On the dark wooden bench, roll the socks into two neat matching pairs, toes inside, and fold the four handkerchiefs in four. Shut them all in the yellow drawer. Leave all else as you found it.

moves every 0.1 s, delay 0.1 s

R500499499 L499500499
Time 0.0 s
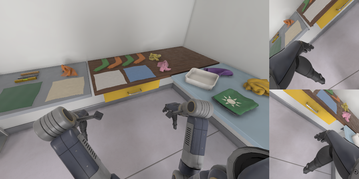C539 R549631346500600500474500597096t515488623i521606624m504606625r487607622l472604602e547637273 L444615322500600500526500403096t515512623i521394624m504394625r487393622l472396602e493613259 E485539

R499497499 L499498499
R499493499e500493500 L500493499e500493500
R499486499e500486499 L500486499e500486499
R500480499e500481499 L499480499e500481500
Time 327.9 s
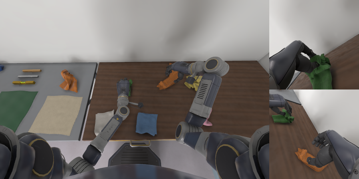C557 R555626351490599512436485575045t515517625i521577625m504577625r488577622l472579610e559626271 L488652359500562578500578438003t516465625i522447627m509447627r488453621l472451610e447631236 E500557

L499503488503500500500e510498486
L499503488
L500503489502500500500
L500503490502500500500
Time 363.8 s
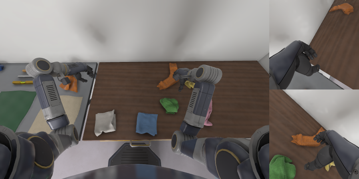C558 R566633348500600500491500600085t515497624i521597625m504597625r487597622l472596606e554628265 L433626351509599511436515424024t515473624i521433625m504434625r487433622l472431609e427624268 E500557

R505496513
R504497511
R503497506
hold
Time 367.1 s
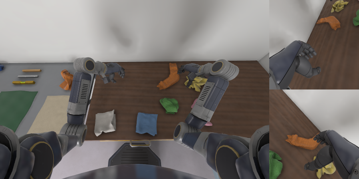C558 R574628349498600506471494596085t515497624i521597625m504597625r487597622l472596606e557626270 L480632354508599507425511435040t515481624i521425625m504426625r487425622l472423609e436624273 E500557

R505497495501496501500 L532505502500504500500
R505497495501496500500 L531505502500504500500
R506497495501495500500 L531505502500504500500
R506496494502495500500 L530505502500503500500
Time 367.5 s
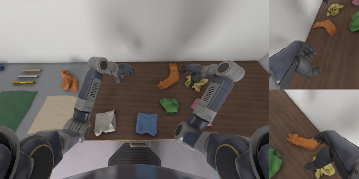C557 R576627347497600508465492593085t515497624i521597625m504597625r487597622l472596606e559626271 L494634355509599506422511439040t515481624i521425625m504426625r487425622l472423609e439623278 E500557

R506497494502495501500 L530505502500503500500
R506497494501495501500 L529505502500503500500
R506497495500495500500 L528506502
R506497495500495500500 L527506502500501500500
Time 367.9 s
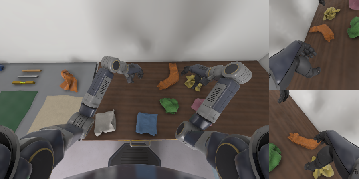C558 R579626345495599510458489590085t515497624i521597625m504597625r487597622l472596606e560625272 L507637356508600505419510443040t515481624i521425625m504426625r487425622l472423609e443621282 E500557

R506496495501495500500 L527506502
R506497494501495501500 L526505502500501500500
R506497494500495501500 L526505502
R506497495500494500500 L525506502501501500500
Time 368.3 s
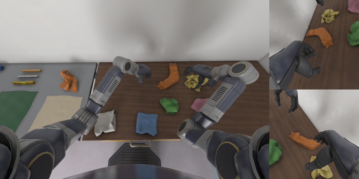C558 R582625343494599510451488587085t515497624i521597625m504597625r487597622l472596606e562624273 L519640357508600504418509444040t515481624i521425625m504426625r487425622l472423609e447618287 E500557

R506497495501495500500 L523506502501502500500
R505497495501495500500 L521506502500501500500
R505497495500495500500 L520505502500501500500
R505497495500496500500 L519505502
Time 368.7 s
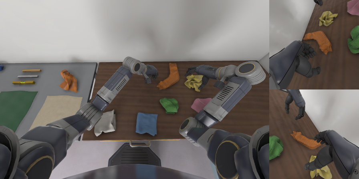C558 R584624342493599510444487582085t515497624i521597625m504597625r487597622l472596606e565623275 L529643359507600504417508445040t515481624i521425625m504426625r487425622l472423609e452615290 E500557

R505497495501496501500 L519505502500501500500
R505497496501496501500 L517505502
R505497496500496500500 L515505502
R504498496500496500500 L514505501500501500500
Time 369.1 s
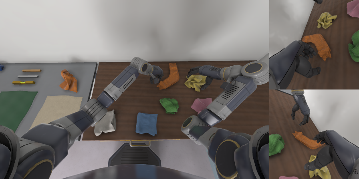C558 R587623340491599511439486578085t515497624i521597625m504597625r487597622l472596606e567622276 L538646360507600504416508446040t515481624i521425625m504426625r487425622l472423609e457612293 E500557

R504498496500496500500 L513504501
R504498495500497500500 L512503501
R503497496501497500500 L511503501
R503498496501497500500 L510504501500501500500
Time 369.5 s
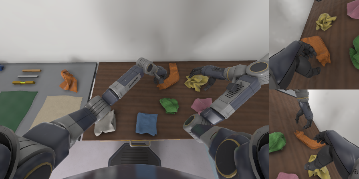C558 R589622338491599510435486575085t515497624i521597625m504597625r487597622l472596606e569621277 L544648361507600504416507447040t515481624i521425625m504426625r487425622l472423609e461610295 E500557

R503498497500497500500e508498498 L509503500
R503498497500498500500e510499496 L508503500
R503498496500498500500e509500496 L508503500501501500500
R502499496500498500500e509500496 L507503501
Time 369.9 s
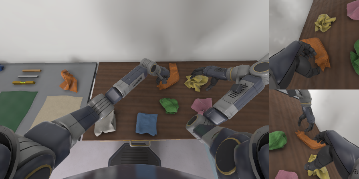C558 R591622337490599510432486572085t515497624i521597625m504597625r487597622l472596606e572621276 L548650361506600503415507448040t515481624i521425625m504426625r487425622l472423609e465608296 E500557

R502499497500498500500e508499496 L506502501
R502498498501498500500e507499497 L505502500
R502498498501498500500e507499498 L505502500
R501498497500498500500e507499498 L505502500500501500500
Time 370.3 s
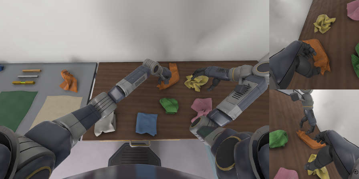C558 R594624336489599511429485569085t515497624i521597625m504597625r487597622l472596606e578623273 L552654361506600504415507448040t515481624i521425625m504426625r487425622l472423609e469608295 E500557

R501498497500498500500e507498498 L504502500
L502501500
hold
R499499499
